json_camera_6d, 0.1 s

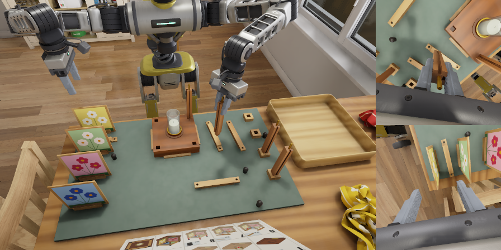R -374 -136 717, 0 66 75, 14 74 -65, 65. L 110 -54 732, -13 73 67, -63 -58 51, 19. Base. Camera 732, 0 -66 -75
{"right": {"position": [-0.374, -0.136, 0.717], "rotation": [0.989, -0.110, 0.094, 0.145, 0.744, -0.652], "gripper": 0.065}, "left": {"position": [0.110, -0.054, 0.732], "rotation": [-0.766, 0.355, -0.536, -0.629, -0.583, 0.513], "gripper": 0.019}, "base": [0.000, 0.000, 0.000]}

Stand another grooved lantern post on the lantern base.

{"right": {"position": [-0.374, -0.136, 0.717], "rotation": [0.989, -0.110, 0.094, 0.145, 0.745, -0.652], "gripper": 0.065}, "left": {"position": [0.073, -0.049, 0.723], "rotation": [-0.890, 0.208, -0.407, -0.431, -0.678, 0.596], "gripper": 0.000}, "base": [0.000, 0.000, 0.001]}
